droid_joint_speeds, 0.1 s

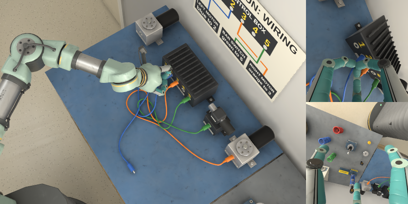R joints 128 46 -94 90 -122 148 79, 448 -286 283, 0 0 -100, 0 100 0, 142, tips 0 -82 147, 71 41 147, -71 41 147. L joints 97 51 -103 94 -141 70 44, 666 347 41, 64 11 -76, 75 13 64, 1, tips 0 5 129, 9 -6 133, -9 -5 134. Torso joints 209. Base. Camera 403 -163 1256, 14 34 -93, 92 -39 0

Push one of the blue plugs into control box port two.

[0.00, 0.01, 0.00, 0.01, 0.00, 0.00, 0.00, 0.00, 0.000, 0.000, 0.000, 0.000, 0.000, 0.000, 0.000, 0.000, 0.000, 0.01, 0.07, -0.01, 0.20, -0.10, 0.08, 0.10, 1.00, 0.000, 0.000, 0.000, 0.000, 0.000, 0.000, 0.000, 0.000, 0.000, 0.000, 0.000, 0.000, 0.00]
